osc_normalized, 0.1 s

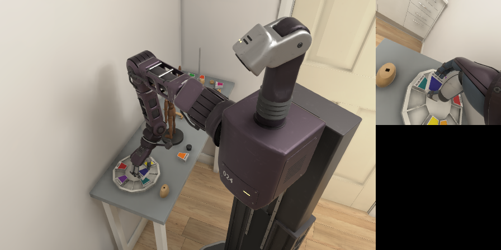R 146 -437 67, 1 3 -100, 100 7 1, 37, tips 13 14 105, 19 63 106, 5 63 105, -8 34 48, -18 34 44. Base. Camera 493 254 1042, -46 -56 -69, -77 64 0

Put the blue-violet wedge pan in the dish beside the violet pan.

[0.072, -0.024, -0.018, -0.005, 0.002, 0.129, 0.45, 0.000, 0.000, 0.000, 0.000, 0.000, 0.000, 0.000, 0.000, 0.000, 0.000, 0.000, 0.000, 0.000, 0.000, 0.000, 0.000, 0.000, 0.000]
